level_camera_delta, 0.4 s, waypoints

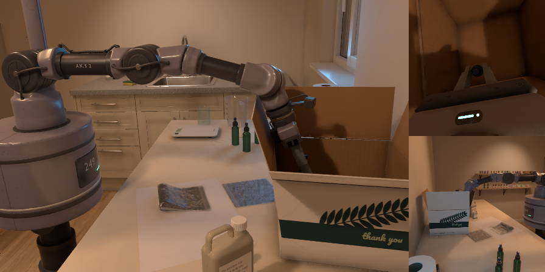R 254 400 881, 40 91 -6, -15 0 -99, 31. Camera 546, -1 32 95, 100 5 0

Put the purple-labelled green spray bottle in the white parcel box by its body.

R500507500500500500497
